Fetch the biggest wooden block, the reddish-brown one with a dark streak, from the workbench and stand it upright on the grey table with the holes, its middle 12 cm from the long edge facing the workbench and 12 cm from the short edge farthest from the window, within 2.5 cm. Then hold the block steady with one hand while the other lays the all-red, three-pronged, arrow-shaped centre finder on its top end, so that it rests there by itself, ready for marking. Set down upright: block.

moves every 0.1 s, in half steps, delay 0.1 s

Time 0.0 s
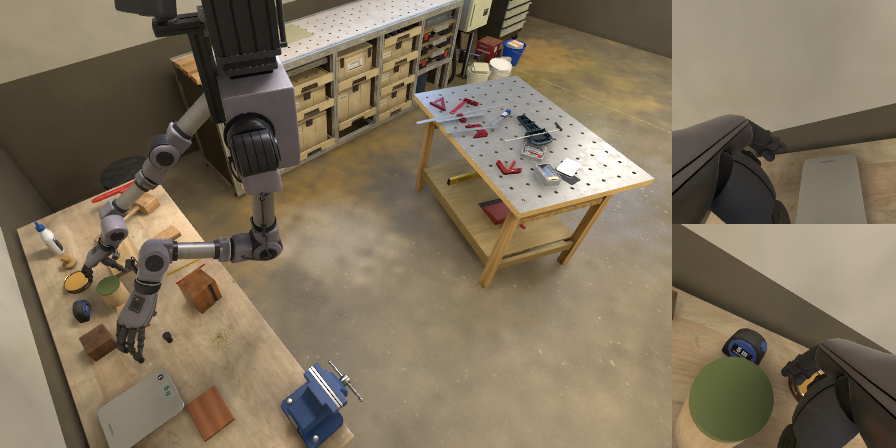C547 R278793463500600500405500470096t515488623i526605624m505606625r484606622l460602603e349695515 L354746381487599495535510593096t515512623i526395624m505394625r484394622l460398603e437728443

hold
Lm500502500
Lm500519499r501511501l500502501
Lm500544485r504542494l505524507
Lm500555462r505563467l511553495
Li500501500m500541456r503550447l512560467
Lm500517469r501522457l507538454
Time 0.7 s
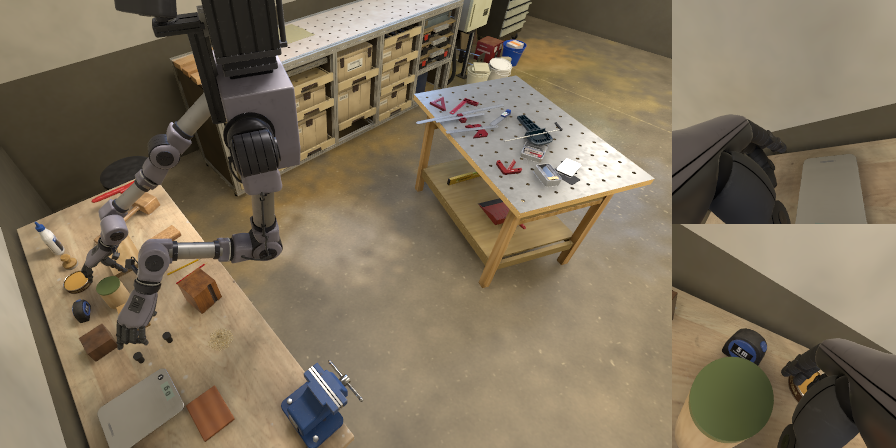C547 R278793463500600500405500470096t515488623i526605624m505606625r484606622l460602603e349695515 L354746381487599495535510593076t515512623i526395624m505448599r489450602l469440606e437728443

Lm500504487r500504480l501510466
Li500499500m500501494r500501493l499498485
Li500501501m500500496r500500495l500499494
R493498503500502502500e507510503 L498500502502502500500t500497501i499508501m500500497l500500496
R487496506499504506500e519526508 L495498505504504503500t500493501i499512501
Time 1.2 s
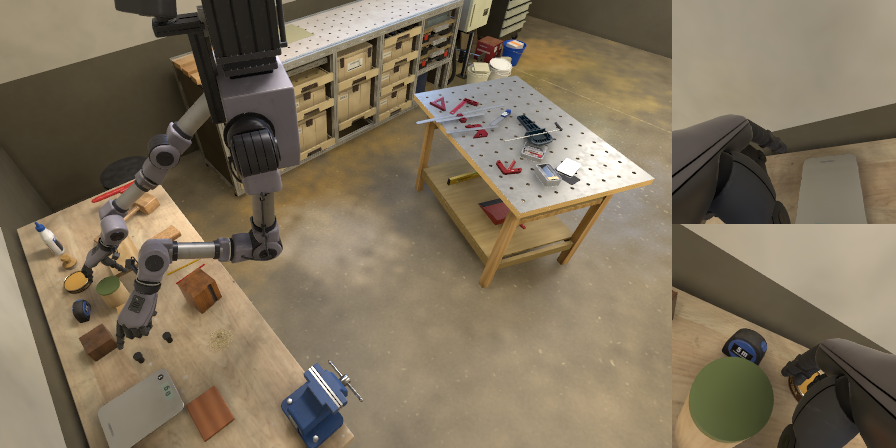C547 R278793463500600500405500470096t515488623i526605624m505606625r484606622l460602603e349695515 L354746381487599495535509593071t515512623i526396625m505456575r489461567l473462561e436728443

R481490513498506512500e538546516 L490496508505506505500t500490501i499512500
R478484520497510516500e545554519 L487496512507508505500t500489501i499510500
R479480526497512518500e553556521 L487494514509510506500t500490500i499510500
R485474526496512520500e557556519 L485494515509510506500t500489500i499511500
R499472526494514521500 L485494515509510506500t500489500i500505500
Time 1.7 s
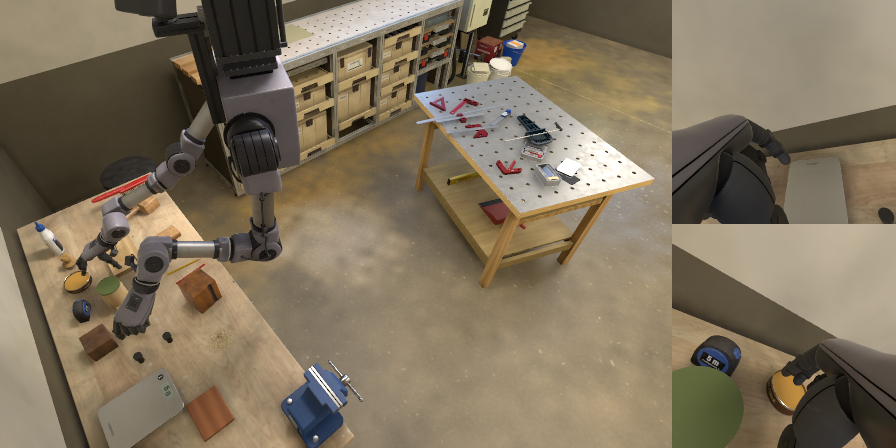C547 R272789468488599498403487478096t515488623i526605624m505606625r484606622l460602603e359706519 L351745384483599502541505591046t515497625i524415626m505456575r489460566l473462559e436728442

R509468528491514523500 L485494515509510506500t500490500i500504500
R523468527489514524500 L485496513509512506500t500495500i499507500m500500499r500500499
R536466525487514526500 L483496515509512506500t501482498i498522496m500500497r500500497l500500498
R549470522484512528500 L485494515509512506500t500501500i500500499m500501500r500499500l500501500
R557472523482510531500 L485494515509512506500t499500500i501496500m500500501r500500501l500500501
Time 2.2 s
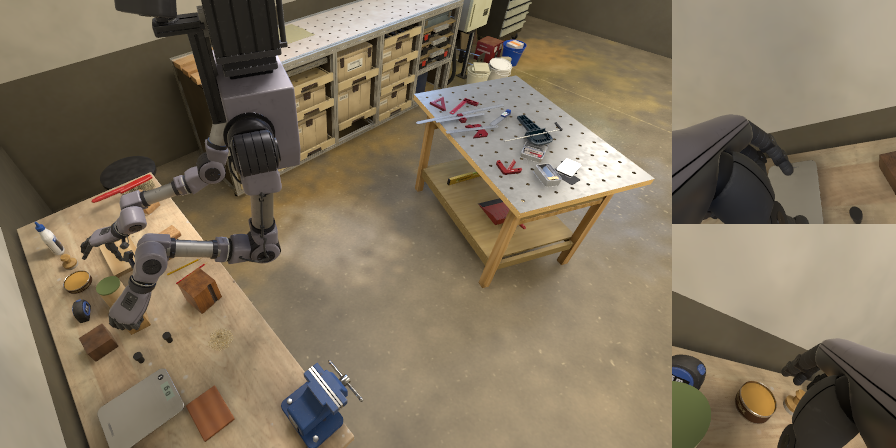C547 R277780475466593491407465493096t515488623i526605624m505606625r484606622l460602603e380720524 L346744388479597512550500586020t516480624i522433624m505456573r489460564l473462558e435728441

R562476524478506530500 L485494515507512505500t499507501i501488502
R564480525476502530500 L485496515507512505500t500502500
R562484528476498528500 L483496515507512503500
R559490530477494526500 L483494513507512503500
R554494537479488524500 L483494515507512505500
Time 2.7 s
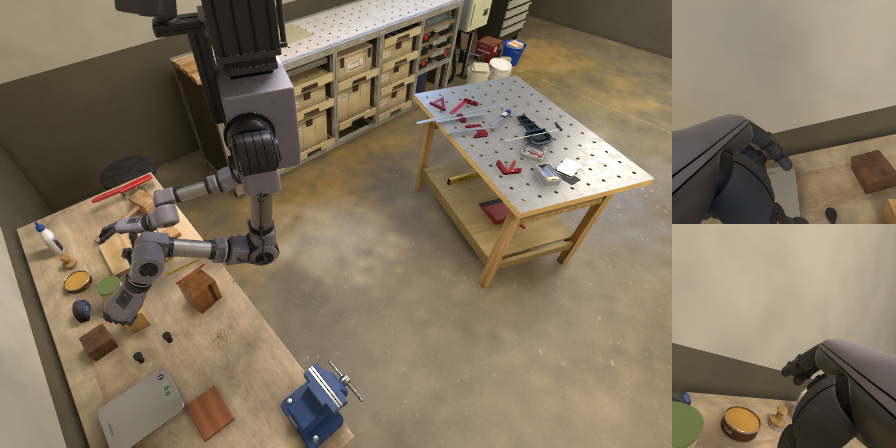C547 R292773481442578475419442505096t515488623i526605624m505606625r484606622l460602603e406727531 L342742393476595521560497580031t515485624i523422626m505456574r489460566l473462560e434728438

R546496537482482519500 L485496515507512505500
R539498540485478513500 L482494517509512504500
R530500543488476510500 L482494517507514503500
R523500537491478506500e513498549 L485496513506512503500
R518500532496482501500e516500522 L488496510506510503500
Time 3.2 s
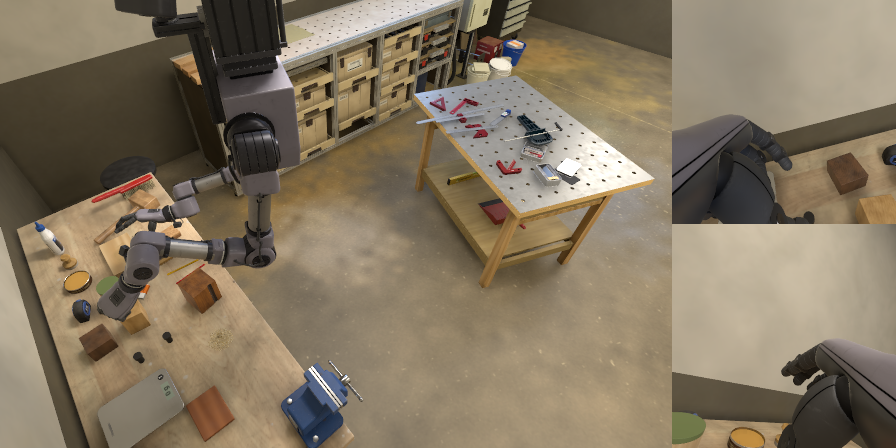C547 R302772490438565456427432502096t515488623i526605624m505606625r484606622l460602603e417728546 L338741397476592530568494573031t515485624i523422626m505456574r489460566l473462560e432728436

R513500527496486499500e511496516 L491496506506508503500
R511500529496486497500 L490496510506508503500
R511500537499482496500 L487498516506510503500
R515502540500478490500 L483496515506512503500
R517504538501478486500 L483496513507512503500
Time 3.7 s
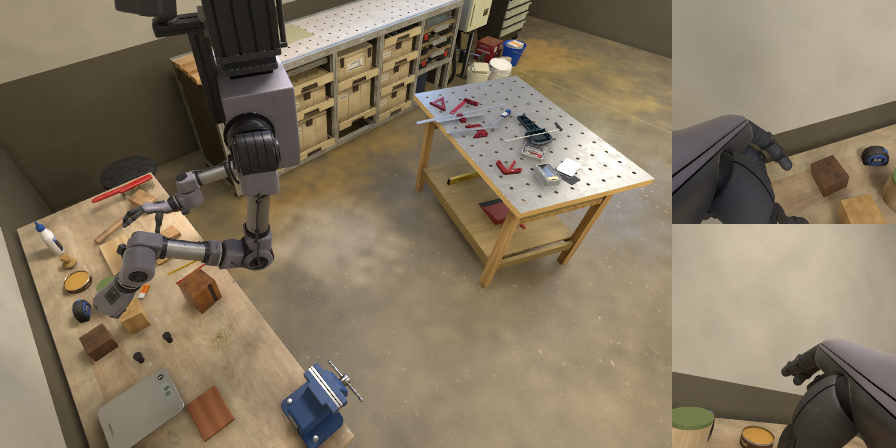C547 R307772500449564443426433490096t515488623i526605624m505606625r484606622l460602603e419728554 L334740401476590537575493565031t515485624i523422626m505456574r489460566l473462560e431727434

R517506536501478484500 L483494513507512505500
R522508533502480480500 L483494515507514505500
R527510530505480474500 L482494517507514503500
R532514525508482471500 L485494513507512503500
R533514527510486467500 L483494515507512503500
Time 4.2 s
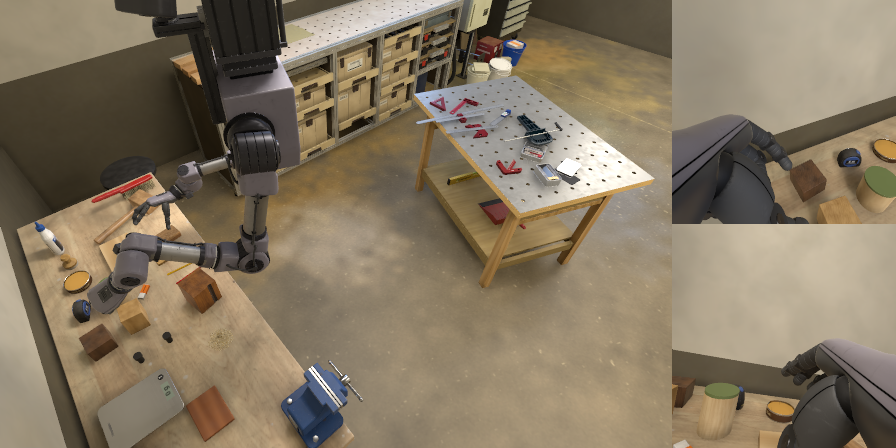C547 R314775508474573437419448473096t515488623i526605624m505606625r484606622l460602603e419726565 L330738405478586546583492555031t515485624i523422626m505456574r489460566l473462560e428727430

R535512527511488465500 L483496515507514503500
R533508529513490466500 L483496515507512503500
R528504532514494468500 L483494513507512503500
R522500533516498472500 L485496513506510503500
R515498527514500480500 L490496508504508501500
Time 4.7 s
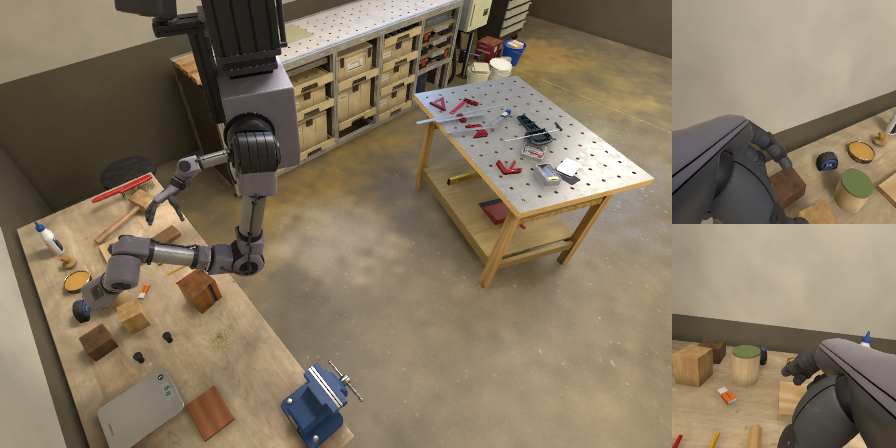C547 R324777517503584445410479462096t515488623i526605624m505606625r484606622l460602603e420724571 L325737409481582554589491545031t515485624i523422626m505456574r489460566l473462560e425726427

R508498520511502488500 L493498507504506501500
R502498509
hold
R500500500
hold
Ri500501500
Rt500495498i501507497m500503498r500501500
Rt500486494i502515492m500512494r499507496l499503498
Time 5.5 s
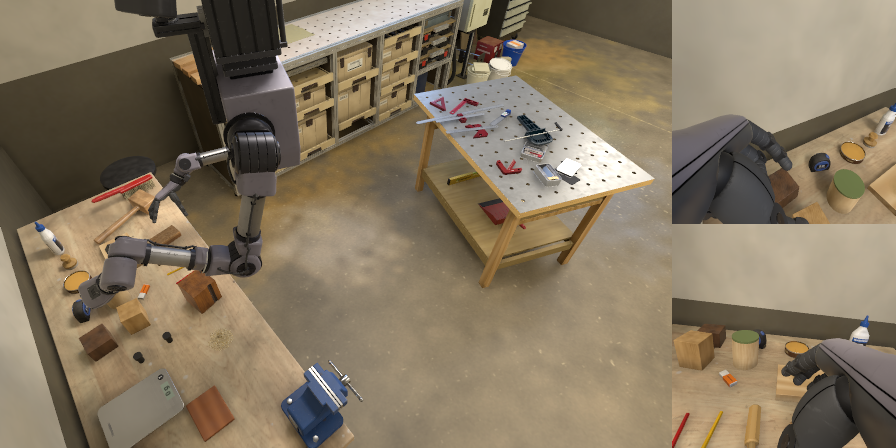C547 R325777520509586450409488461096t515488623i526606624m505606625r484606622l460602603e420723573 L324736410483581556591491541031t515485624i523422626m505456574r489460566l473462560e423725426

Rt500480488i502521486m500520487r499514491l498509494
Rt500480486i503524482m500520485r498521485l496517486
Ri502513487m500512489r498519484l496518483
Rt500494494i501507492m500509492
Ri500501497r499506494
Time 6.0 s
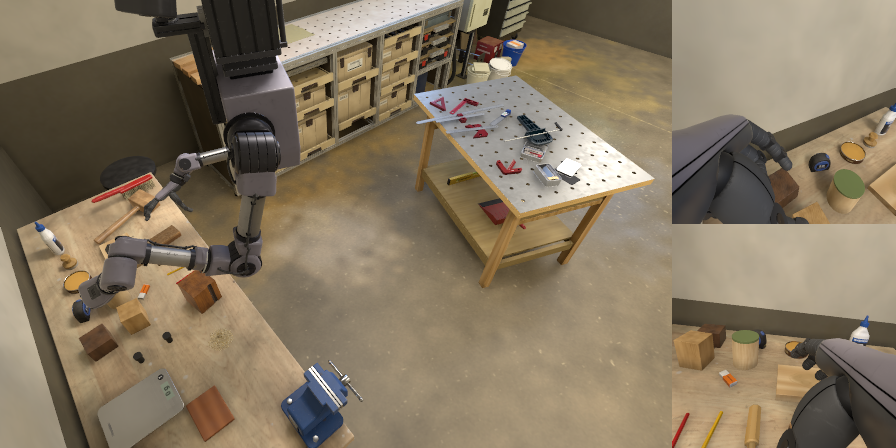C547 R325777520509586450409488461096t515466610i529629609m505627611r482624610l457615594e420723573 L324736410483581556591491541031t515485624i523422626m505456574r489460566l473462560e423725426

hold
Rl499503496 B499500502
B496502510
Rl499503496 B491506524
Rl499503496 B484510540
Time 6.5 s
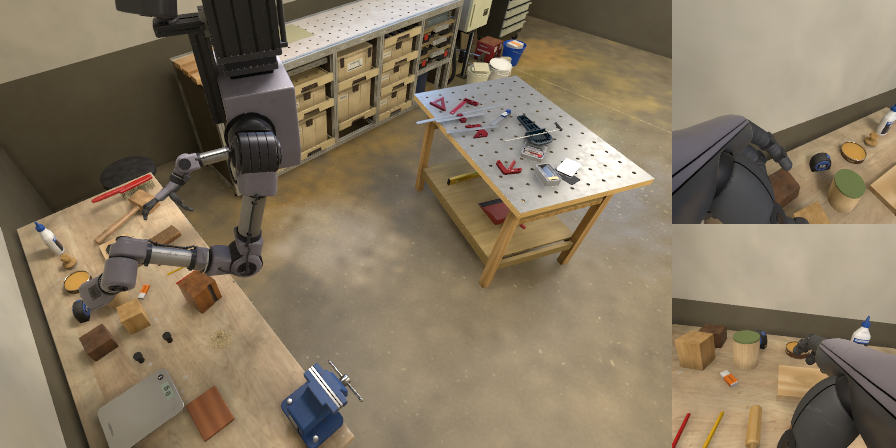C547 R325777519510586451409488460096t515462607i529632604m505634606r481633602l456621587e420723572 L325736409482581556590491542031t515485624i523422626m505456574r489460566l473462560e425725426

Rl499503496 B479512553
Rl499503495 B475514562
B472515569
B470516573
B470516574
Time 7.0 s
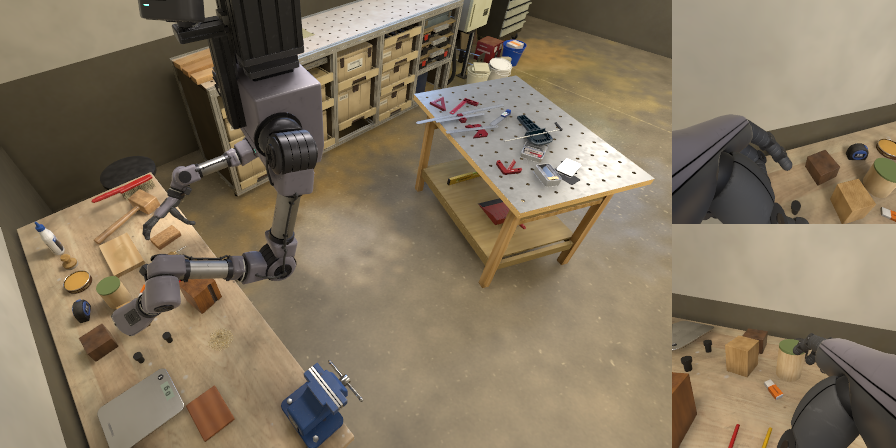C547 R336777494519586453419488443096t515462607i529632604m505634605r481633601l455623584e418723565 L357736387471581551580491559031t515485624i523422626m505456574r489460566l473462560e452725422

B472515568
B476514560
B480512551
B485509539
B491505523
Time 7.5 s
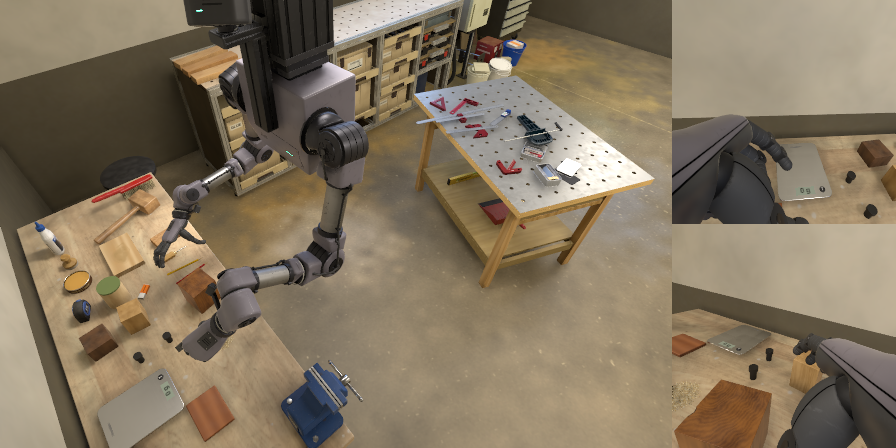C547 R355777467530586460435488425096t515462607i529632604m505634605r481633601l455623584e417723556 L402736368460581543563491577031t515485624i523422626m505456574r489460566l473462560e485725426

hold
hold
R504512478i500500501m500499501r500499501l500498502 B500500500
R512528458t500503502i500496504m500495504r500496504l501495506
R518544449500502498500t500507505i499492507m500492507r501493507l502493508
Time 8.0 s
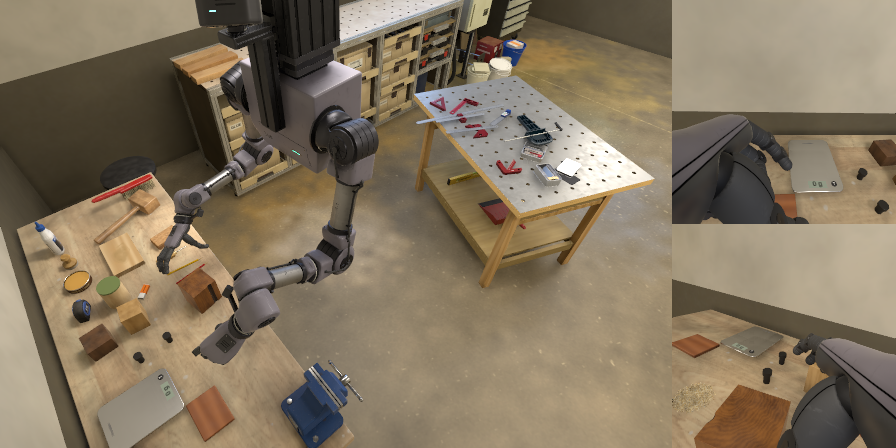C547 R358777464532586461438488423096t515462607i529632604m505634605r481633601l456623585e418724553 L409736367458581541560491579031t515485624i523422626m505456574r489460566l473462560e490725427

R515556456t500508509i499490509m500490509r501490509l501494506
R514556470t500511509i499489509m500489509r501489509l501495505
R512552480t500508506i500496503m500497502l501498502
R508540489t500509504i500494502m500496501r501494504l501497502
R505528493t500497498i500498501m500498501r500499501l500499501
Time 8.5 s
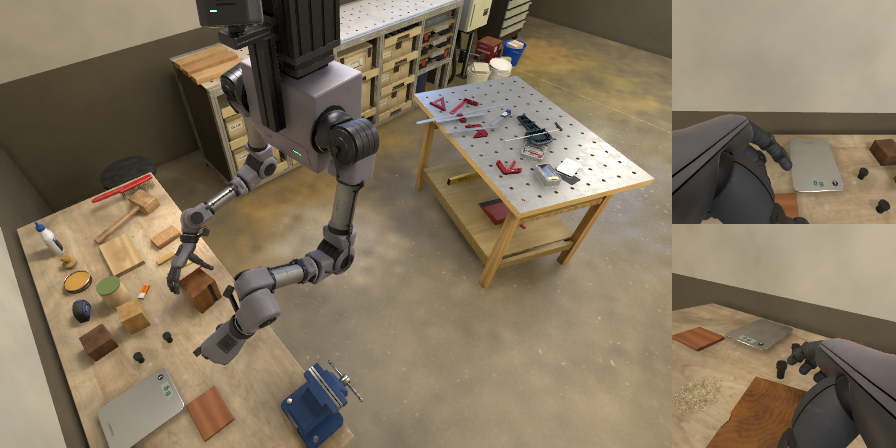C547 R363791452532586461437489423096t515474617i528620616m505620617r483620613l458613595e422728538 L410736366458581541560491580031t515485624i523422626m505456574r489460566l473462560e490725427

R505514497t500499499i500497502m500496503r500498501l500499501
Rt500499499i500499502m500497503r500499501
R500500500t500501500i500498502
Rt500511504i500495502m500496501
Rt500501500i500499501m500499501r500498501l500498501
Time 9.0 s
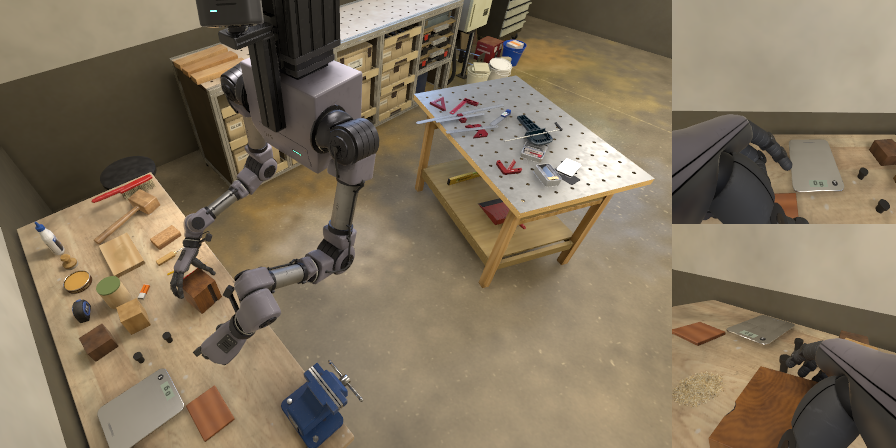C547 R364795451532586461437488423096t515477617i527617618m505617619r483617616l458612597e422728536 L410736366458581541560491579031t515485624i523422626m505456574r489460566l473462560e490725427

Rt500502501i500497502m500496503r501495503l501495503
Rt500502502i499495504m500494505r501492505l502493505
Rt500508504i499491505m500490505r501490505l502492506
Rt500506503i499490505m500489503r501489503l502492505
Rt500502501i499489503m500489501r501489501l502491505
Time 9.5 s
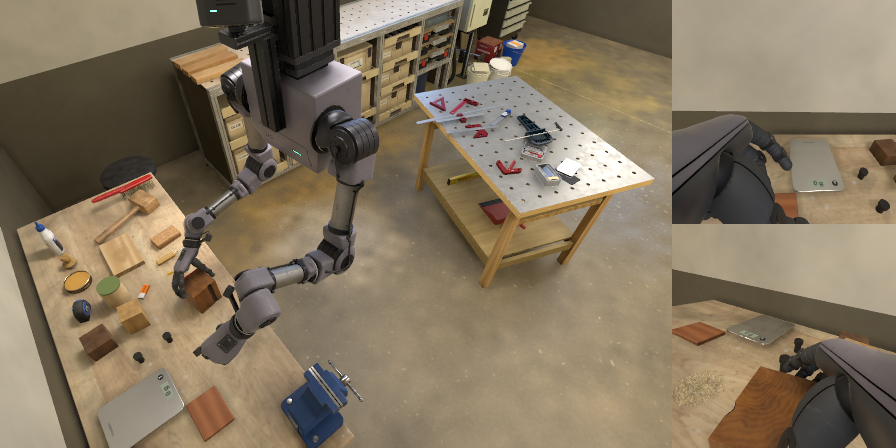C547 R364795451532586461437488423096t515483621i526609622m505609624r484609620l460605602e422728536 L410736366458581541560491579031t515485624i523422626m505456574r489460566l473462560e490725427

Rt500501500i499490501m500489500r501490500l502492504
Ri500503499m500489500r501490500l500499500
Rt500506502i500500501m500499500r500495500
R502502500500500500500t500524506i499488503m500496501l500498501
Rt501542505i498475503m500492500r500495501l500497501
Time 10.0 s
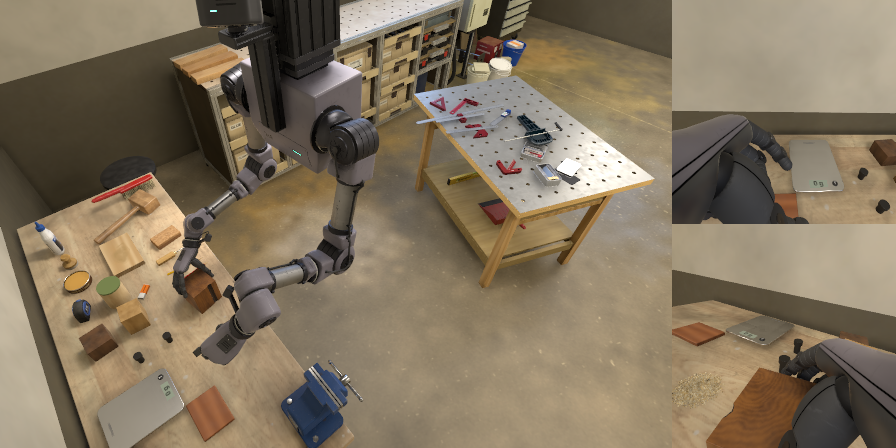C547 R364795451532586461437488423096t515484622i526604625m505596625r485595621l462595607e422728536 L410736366458581541560491579031t515485624i523422626m505456574r489460566l473462560e490725427

Rt501553502i498473501m500487499r500492501l500496501
Rm500486500l500497501
Rt500546501i498473501m500484499l500499500
Ri498473502r501490501l500496502
Ri498473502l500495502
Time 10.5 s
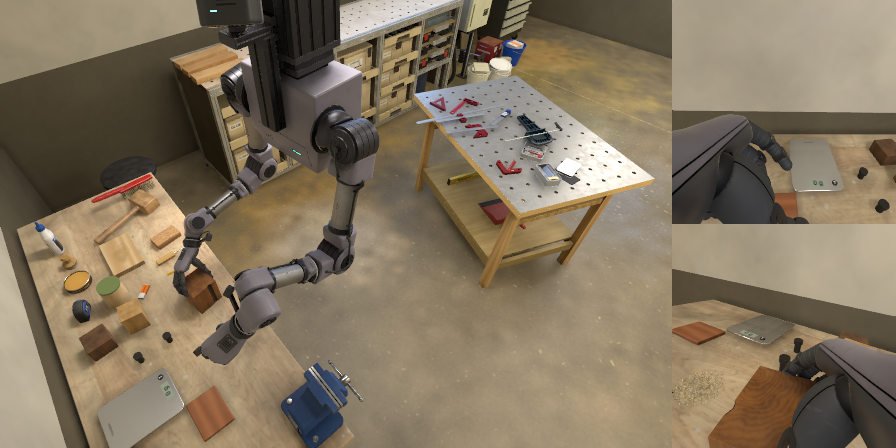C547 R364795451532586461437488423091t516492624i525599625m505598625r485597621l462596606e422728536 L410736366458581541560491579031t515485624i523422626m505456574r489460566l473462560e490725427

Rt499544501i498474502l498504498
Ri498473502l500497501
Ri498473502l499498501
R498500498i498472502l499504498
R498494498i498472502l499501500
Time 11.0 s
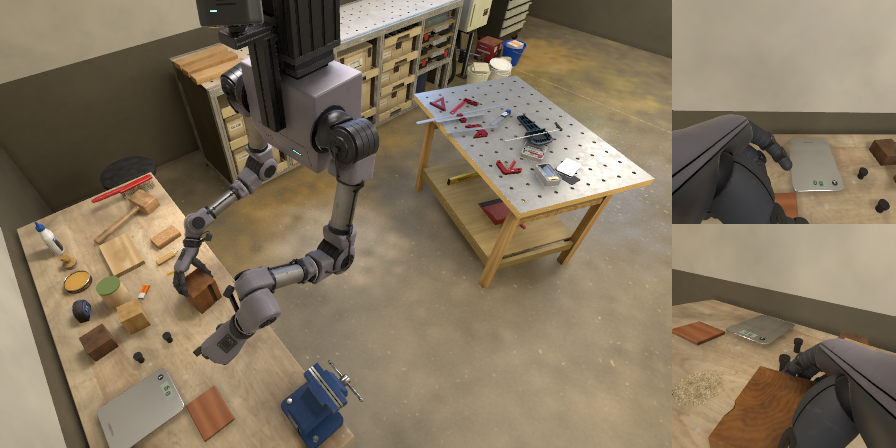C547 R364795451532586461437488423091t516492624i525599625m505598625r485597621l462596606e422728536 L410736366458581541560491579031t515485624i523422626m505456574r489460566l473462560e490725427

R498488498i498472502l500497501
R498482498i498473502l500498501
R496476499
R496476499i498472501m500483499l498504498
R498476502t503543501i498472501l500498501
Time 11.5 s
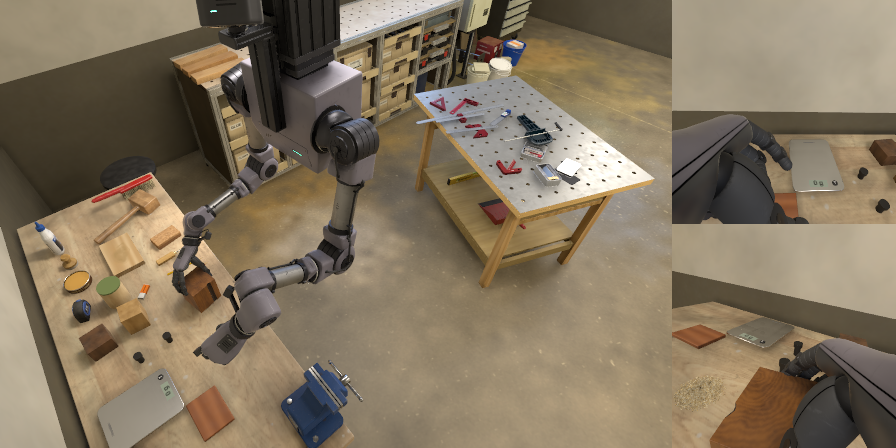C547 R364792451532586461437488423091t513493624i525599625m505598625r485598621l461597606e423728537 L410736366458581541560491579031t515485624i523422626m505456574r489460566l473462560e490725427

R498482500i498473501l500498501
R498488502
Ri499477501l500498501
R498492500
Rt505544501i499477501r500490501l500498501
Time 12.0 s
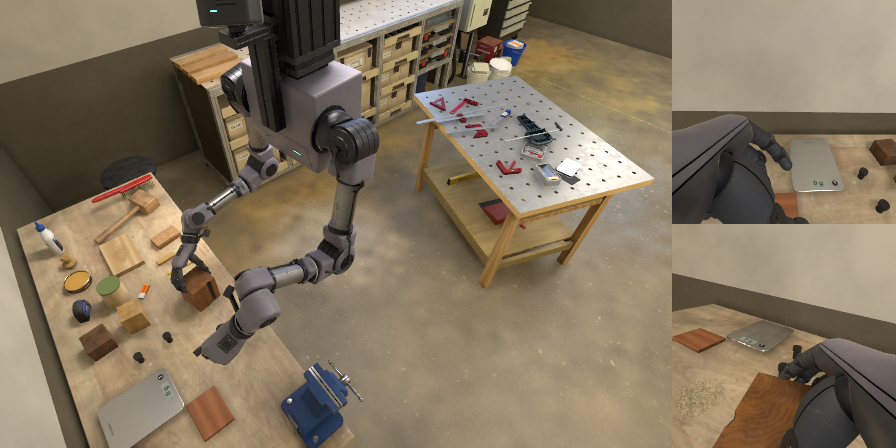C547 R364789451532586461437488423090t513492624i525597626m505597625r485597622l462596606e423728538 L410736366458581541560491579031t515485624i523422626m505456574r489460566l473462560e490725427

hold
hold
hold
R498502500t504544501i499476501m500485499r500491501l499498501
R498508500
R498508500i499476501r500491501l499498501
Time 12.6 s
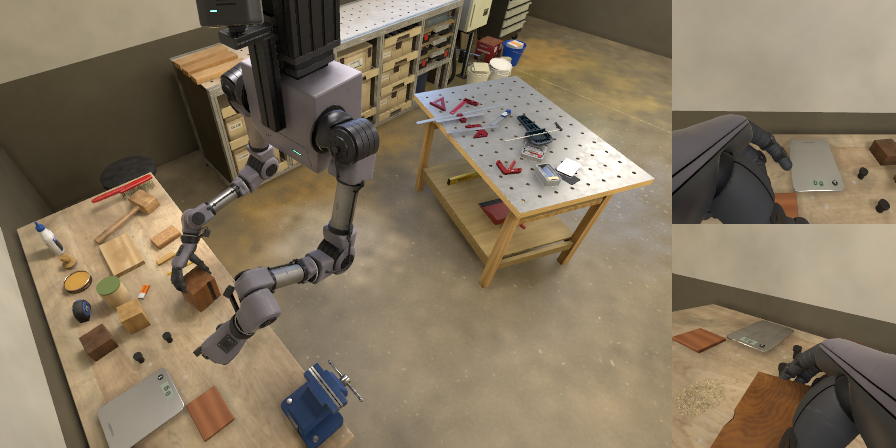C547 R364790451532586461437488423090t514492624i525597626m505597625r485597622l462596607e423728538 L410736366458581541560491579031t515485624i523422626m505456574r489460566l473462560e490725427

R500508502i499476501r500491501l499498501
R500506502t504543501i499476501r500491501l499498501
R498504502i499476501r500492501l499498501
Ri499476501r500492500l499498501
R498498500i499476501r500492500l499498501
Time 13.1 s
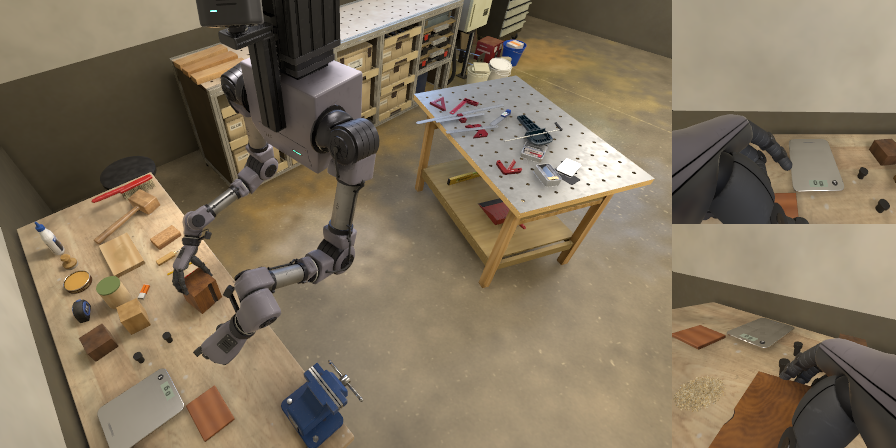C547 R364792451532586461437488423090t516492624i525597626m505596625r485596622l462595607e423728537 L410736366458581541560491579031t515485624i523422626m505456574r489460566l473462560e490725427

Rt502543501i499476501r500492500l499498500
Rt501543501i499476501r500492501l498498500
R500500500t501532503i499482502m500489500r500494501l499499500
Rt500511502i500494501m500496500r500498500l499502499
Rt500499500i500501500m500501500r500500499l499503499
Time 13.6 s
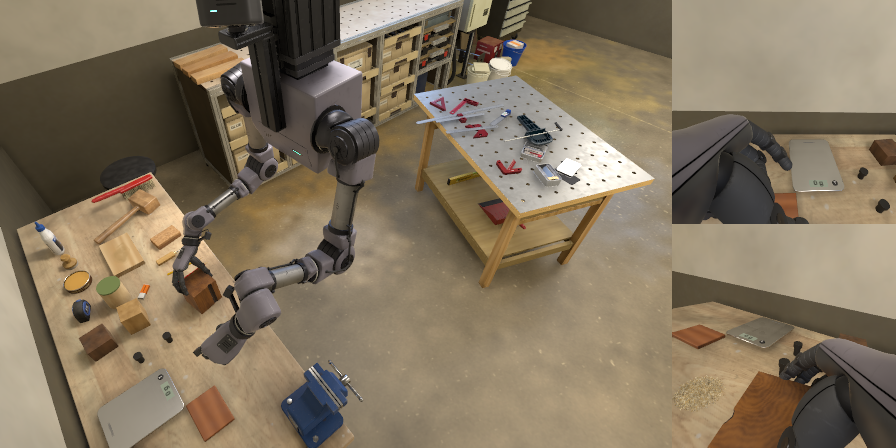C547 R364793451532586461437488423090t516492624i525597626m505596625r485596622l462595606e423728537 L410736366458581541560491579031t515485624i523422626m505456574r489460566l473462560e490725427

Rr500501500
Rm500501500l500500501
Rt500501500i500501500r500501501
Rt500499500i500502500m500503500r500503500l500501500
Rt499495499i501506499m500509500r499508500l499506497
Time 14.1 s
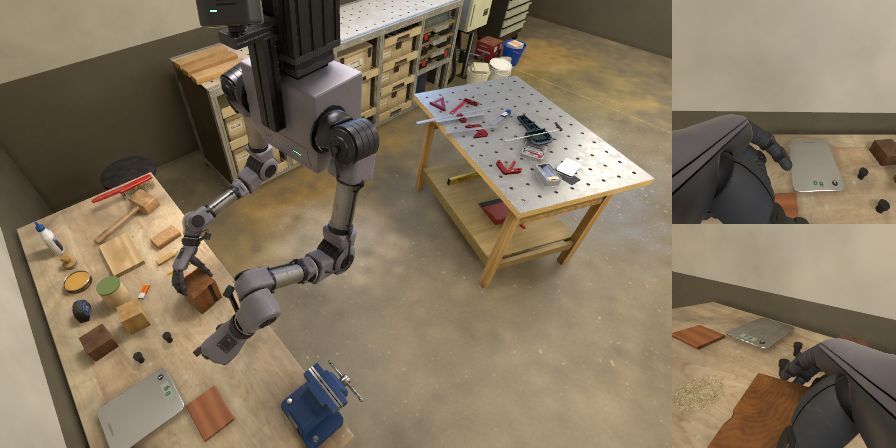C547 R364793451532586461437488423095t517489623i525599625m505599625r485598622l462596606e423728537 L410736366458581541560491579031t515485624i523422626m505456574r489460566l473462560e490725427

Rt499492496i501509497m500512498r499511498l498508496
Rt499493496i501509496m500510497r499511496l498509494
hold
Rt499499499m500502498l499506496
Rt500501500l499504497
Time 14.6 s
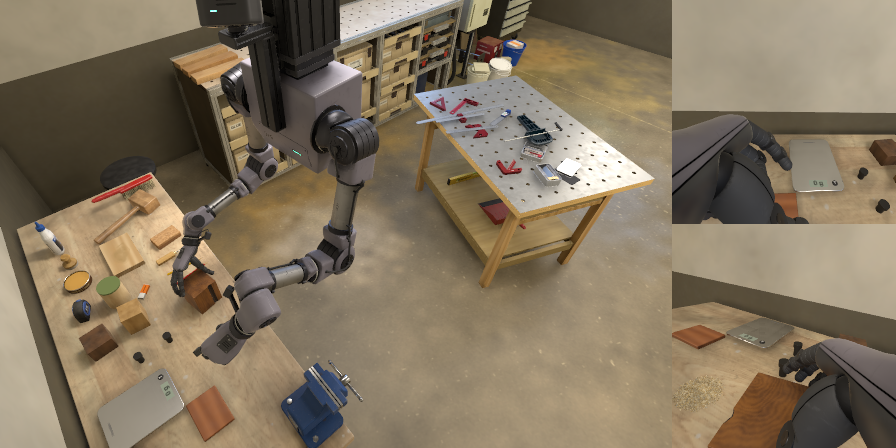C547 R364793451532586461437488423096t516480619i526609622m505611623r483610620l460604602e423728537 L410736366458581541560491579031t515485624i523422626m505456574r489460566l473462560e490725427

Rt500502500l499504497
Rt500501500
hold
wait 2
R500506500t500503502i500496502m500497502r500497502l502493504
R502512498t500506503i499493503m500493503r501493503l502491505
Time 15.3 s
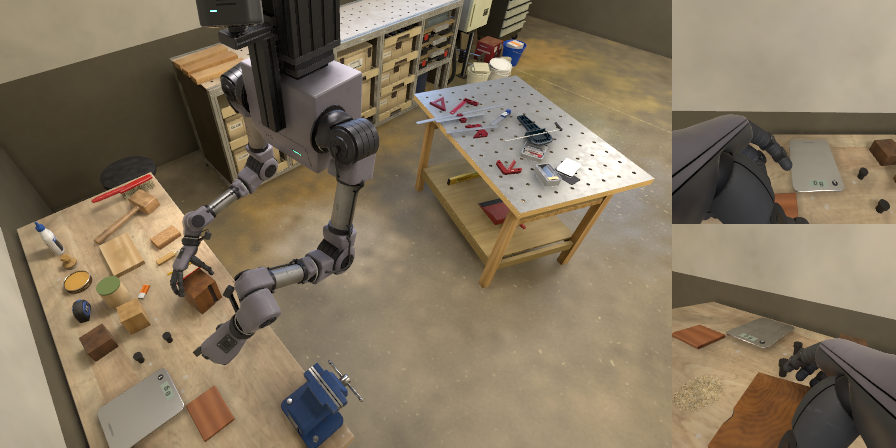C547 R364793451532586461437488423096t515482620i527611621m505612622r483612618l459607600e423728537 L410736366458581541560491579031t515485624i523422626m505456574r489460566l473462560e490725427

R503512496t500509504i499491504m500490503r501490503l502490505
R501510496t500511503i499490503m500489502r501489502l501493503
Rt500499499i499492501m500490500r501490501l500499500
Ri500497500m500490500r501490500
Ri500501500m500490500r501490500
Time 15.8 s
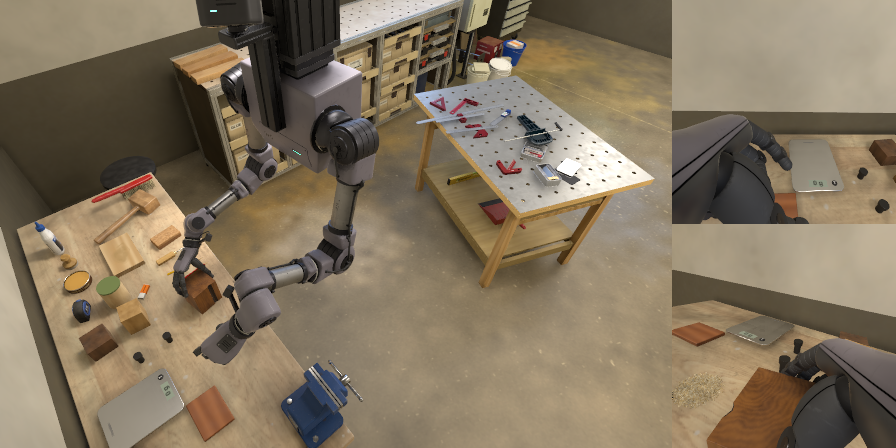C547 R364795451532586461437488423096t517488623i525600625m505599625r485599622l462593607e422728536 L410736366458581541560491579031t515485624i523422626m505456574r489460566l473462560e490725427

Rt499508502i500496501m500499500r500500499l500499501
Rt500528505i499485502m500497500r500498500
Rt501545503i498476502m500492500r500495500l500498501
Rt501547500i498475501m500487500r500492501l500498501
Rt501545500i498475501l500498501
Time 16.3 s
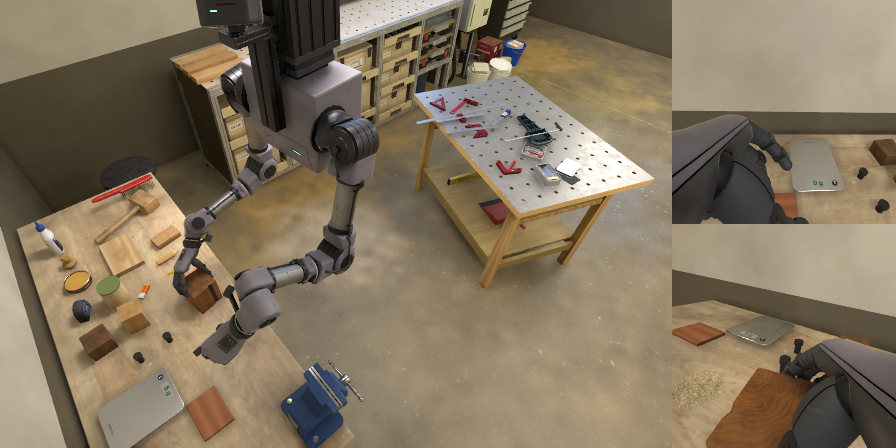C547 R364795451532586461437488423091t516491623i525597626m505597625r485596621l462594607e422728536 L410736366458581541560491579031t515485624i523422626m505456574r489460566l473462560e490725427

Rr501491501l500496501
R500502498t501543500i498474501m500486500l500496501
Ri498474501l500497501
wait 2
R500494498
R500488498
R498482498
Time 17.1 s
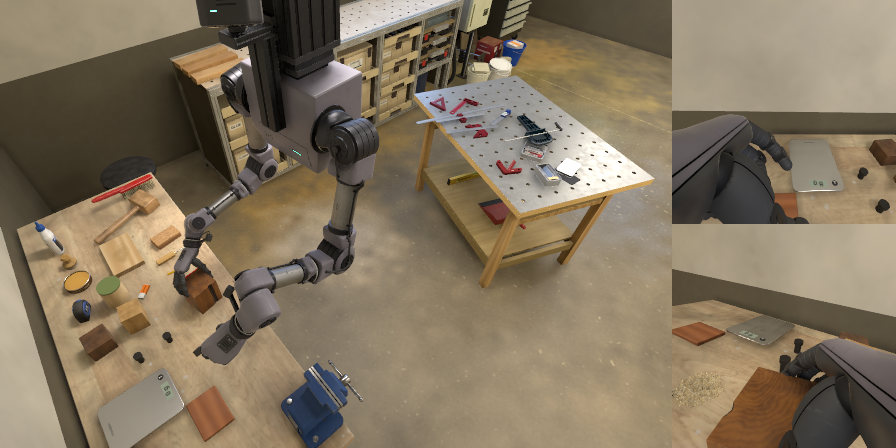C547 R364795451532586461437488423090t516492623i525598626m505597625r485596621l462593607e423728536 L410736366458581541560491579031t515485624i523422626m505456574r489460566l473462560e490725427

R496476497
R496476499
R498476502
R498480502
R498486500t503542500i498474501r500491501
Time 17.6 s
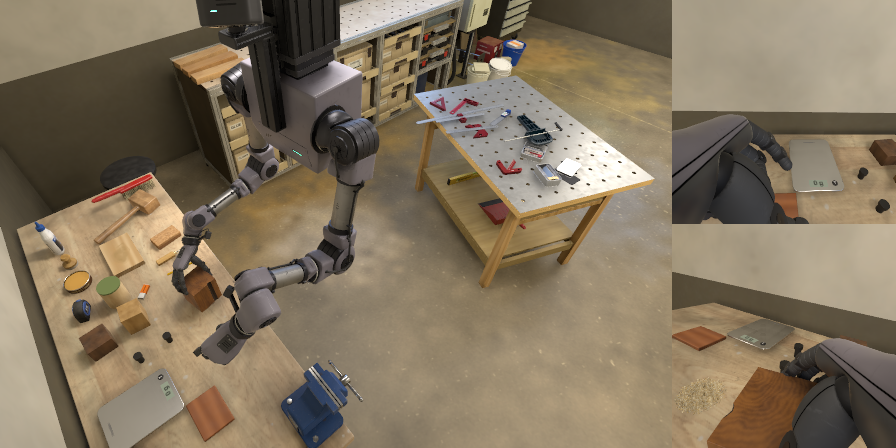C547 R364791451532586461437488423090t515492623i525598626m505597625r485597621l462593607e424728537 L410736366458581541560491579031t515485624i523422626m505456574r489460566l473462560e490725427

hold
hold
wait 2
R496494499
hold
hold
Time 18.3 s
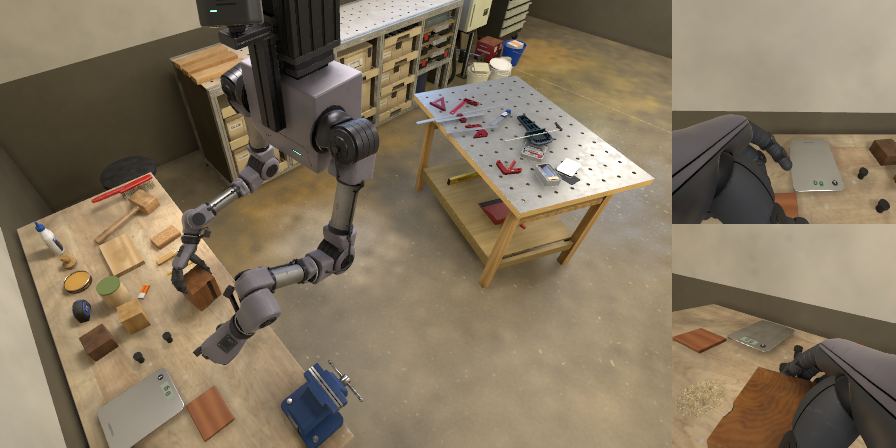C547 R364789451532586461437488423090t516492623i525598626m505597625r485597622l462593607e424728537 L410736366458581541560491579031t515485624i523422626m505456574r489460566l473462560e490725427

R498496500
hold
Rt504542500r500491501l500497501
hold
R498488500
R498476500
R498462500
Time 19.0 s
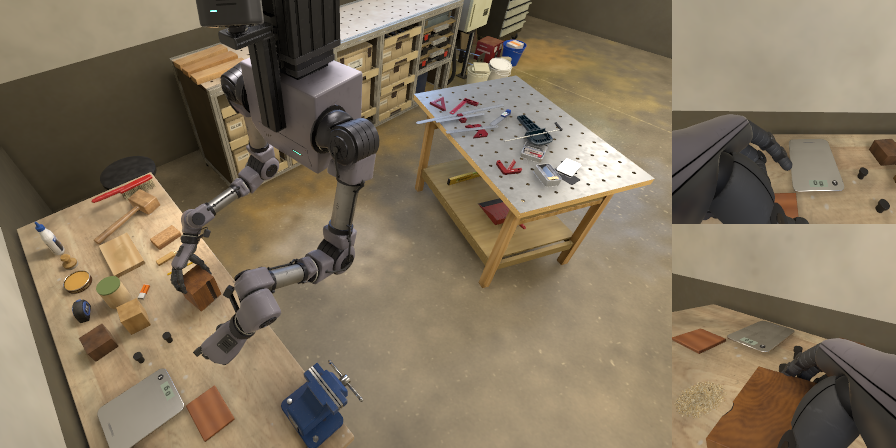C547 R364789450532586461437488423090t517492623i525598626m505597625r485596622l462593608e424728537 L410736366458581541560491579031t515485624i523422626m505456574r489460566l473462560e490725427

R498452500
R497438495
R498430489500498500500
R496424477500494500500t501541500i498473501r500492501l500498501
R494426466500490500500
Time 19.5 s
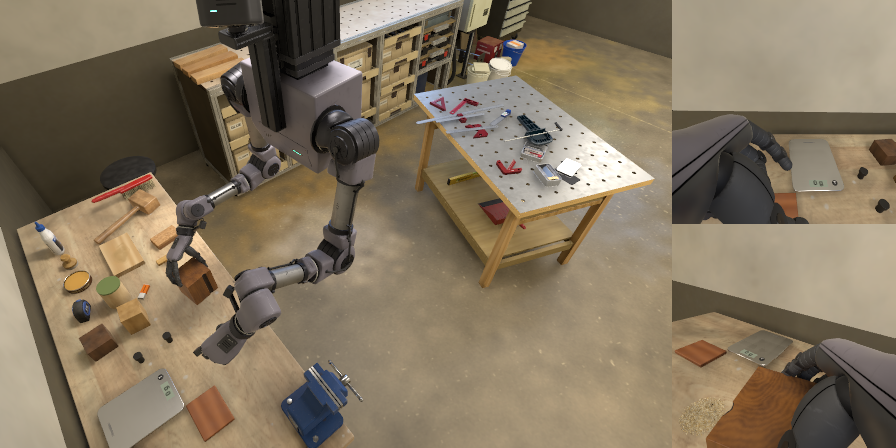C547 R364775449532586461437488423090t518492623i525598626m505597625r485596622l462592608e425728538 L410736366458581541560491579031t515485624i523422626m505456574r489460566l473462560e490725427

R490430455498488500500
R490436447498486500500i498473501m500486499r500492501l499497501
R490440439500486500500i498473501r500492501l500496501
R490444437500486500500i498473501r500492501l499496501
R490446435500484500500i498473501r500493501l499498501
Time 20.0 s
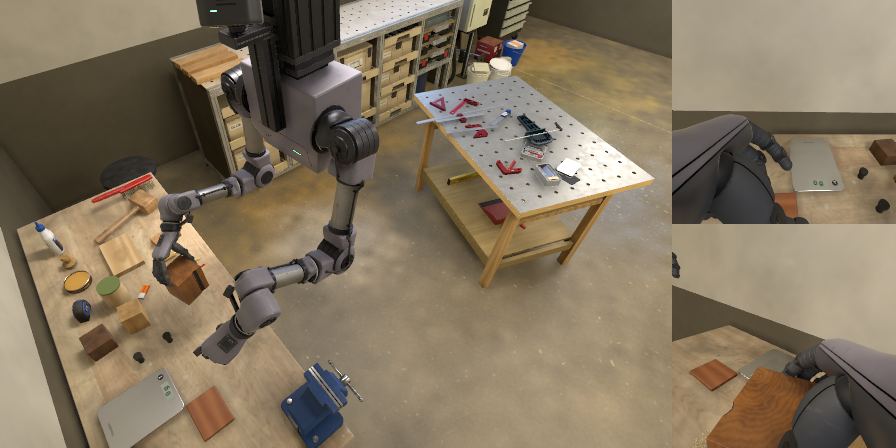C547 R362758437536586465446488417090t517492623i525598626m505597625r485596622l462592608e420729525 L410736366458581541560491580031t515485624i523422626m505456574r489460566l473462560e490725427

R488444437500484500500i498473501r500493501l499500500
R488442435500484500500
R490444435500484500500
R490444435500484500500i498473501r500493501l499498501
R490444437498484500500
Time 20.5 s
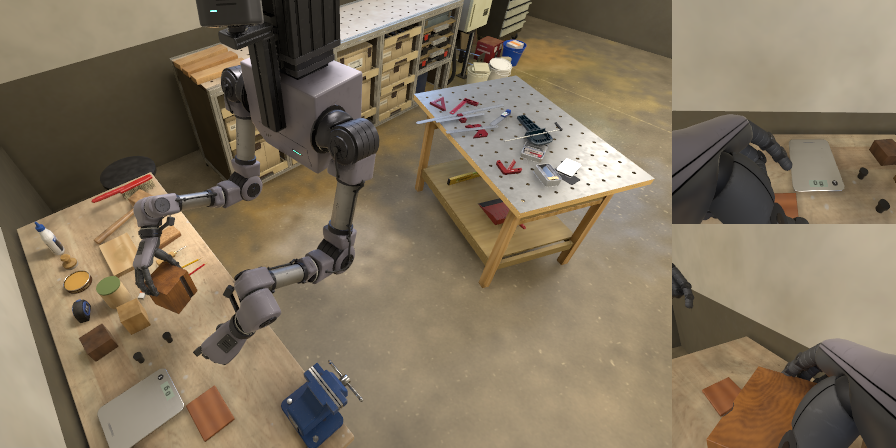C547 R360745420541586471459489409090t516492623i525598626m505597625r485597622l462593608e411725505 L410736366458581541560491580031t515485624i523422626m505456574r489460566l473462560e490725427

R490444439498486500500
R490446439500486500500i498473501r500493501l499497501
R491450443500488502500i498473501r500493501l499497501
R493458454500490502500i498473501r500493501l499497501
R494470466500492500500i498473501r500493501l499497501
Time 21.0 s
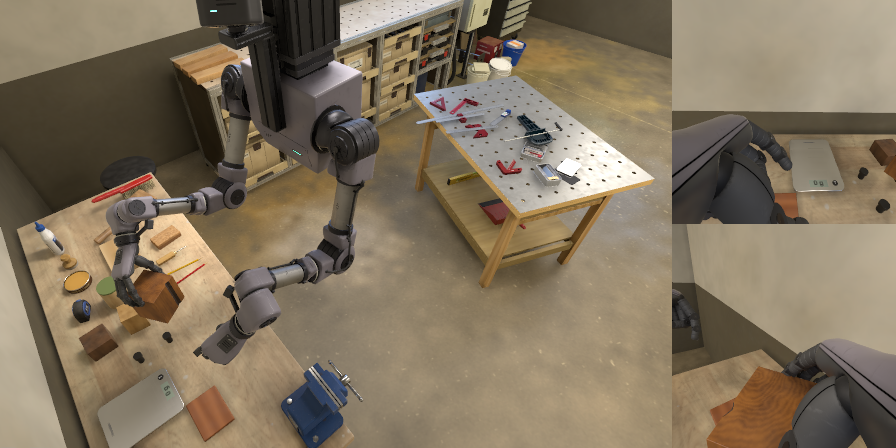C547 R358732404545586476472488405090t516492623i525598626m505597625r485597622l462592608e402717488 L410736366458581541560491580031t515485624i523422626m505456574r489460566l473462560e490725427

R494478478500494500500i498473501r500493501l499497501
R496486489i498473501r500493501l499497501
R499492496i498473501r500493501l499497501
Ri498473501r500493501l499498501
Ri498473501r500493500l499498501
